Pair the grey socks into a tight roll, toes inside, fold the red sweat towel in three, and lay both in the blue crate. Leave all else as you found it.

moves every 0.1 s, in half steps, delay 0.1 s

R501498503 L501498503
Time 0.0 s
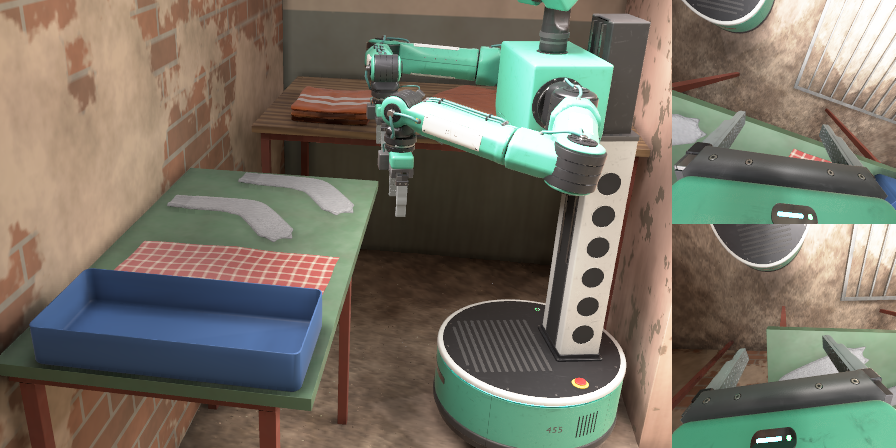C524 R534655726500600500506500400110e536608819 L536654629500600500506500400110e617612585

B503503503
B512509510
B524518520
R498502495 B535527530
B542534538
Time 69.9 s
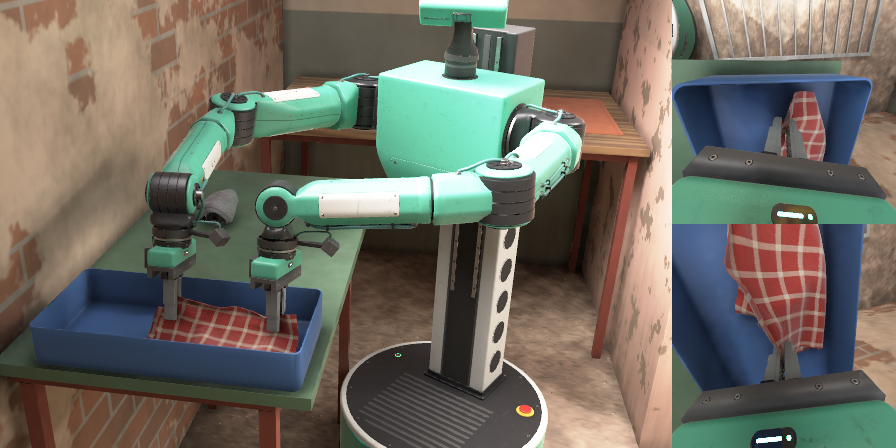C524 R434670528497598481485481403003e448607631 L478668522497598482469482407008e573609535

R506526541521500499500 L506526541519500498500
R506520537516500499500e507504495 L507518535514500498500
R506512528510500498500 L505512527510500498500
R504506520507500499519 L505508518507500499514
R503500513 L503502513
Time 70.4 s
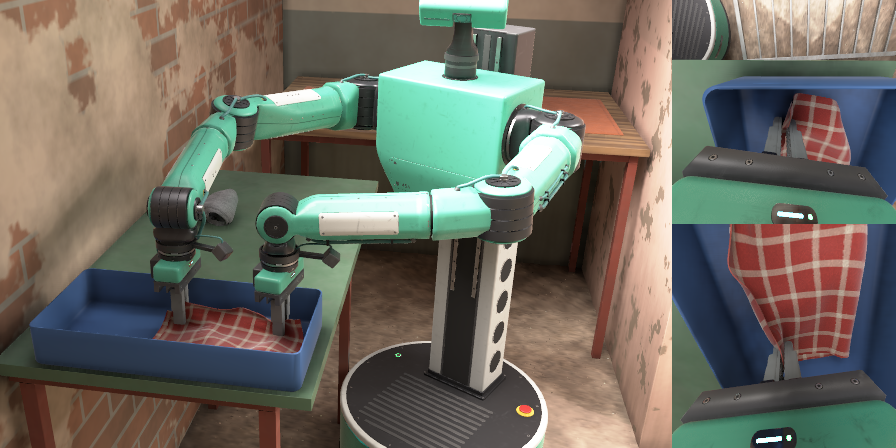C524 R435677538500600498485498401003e448608631 L480675531500600499468499405008e573615535

R503496508502500501539 L503496508500500500536
R502492505 L502492505
R501492507 L502490505
R502488505 L500490504
R503484504 L501484503
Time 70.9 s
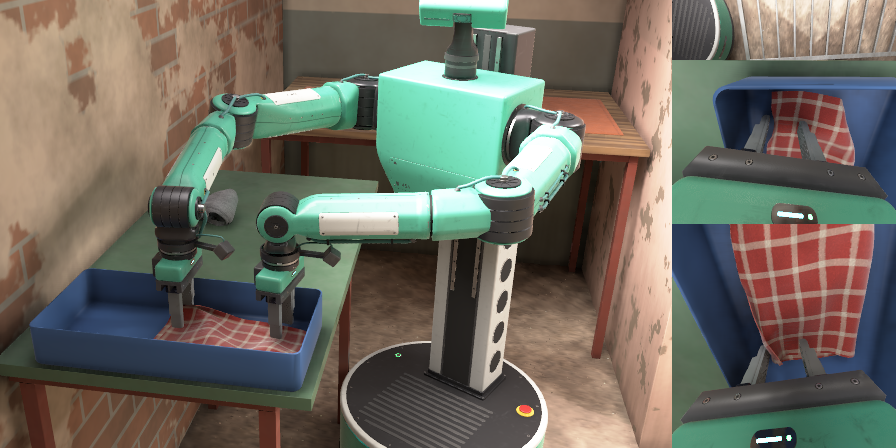C524 R435676540499600500485500401044e447607632 L480675533500600500468500405044e573615535

R502476501 L502476501
R502472501 L503472499
R502474501 L502474501
R501482503 L502480501
R501488503
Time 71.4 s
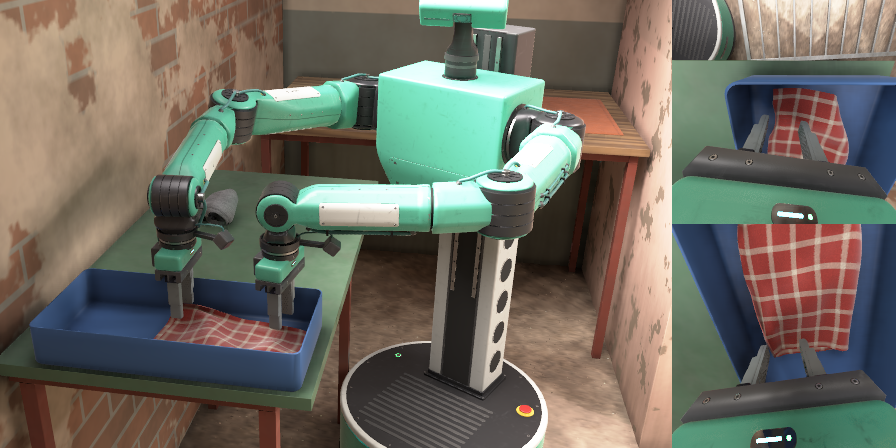C524 R435671540499600500485500401044e447605632 L480670533500600500468500405044e573612535

hold
hold
hold
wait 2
R504498502 L504498500
hold
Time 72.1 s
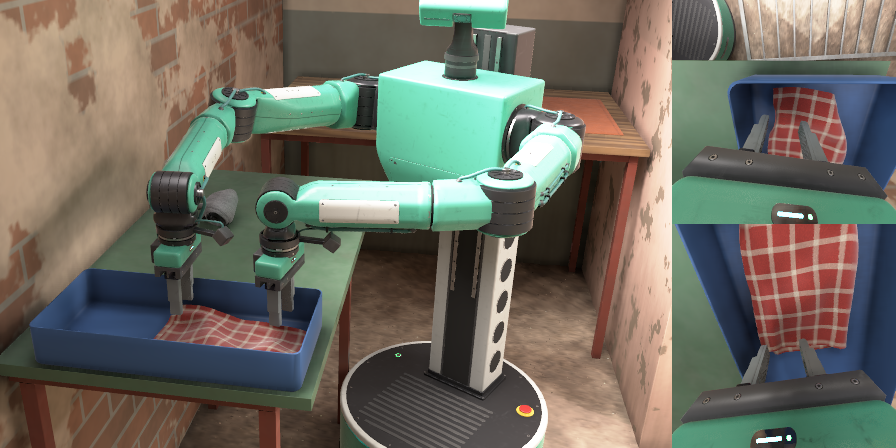C524 R435670540500600500485500401044e447604632 L480669533500600500468500405044e573612535

hold
R504498502
hold
R503496504 L502496501
R501482503 L502484501
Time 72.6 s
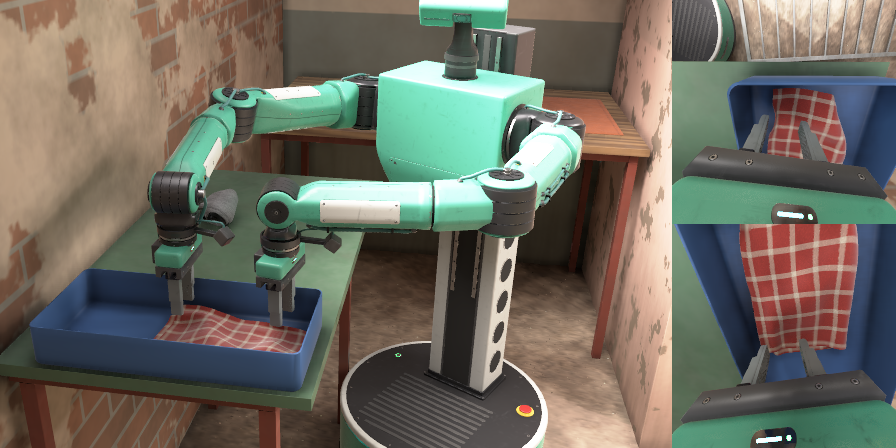C524 R436670539500600500485500401044e447604632 L480669533500600500468500405044e574612534

R501464503 L502464501
R502438505 L501438503
R505422513500504500506 L505420503500502500503
R503424539498514499500 L515412505500508500500
R503442571499526497512 L530418511500514500511
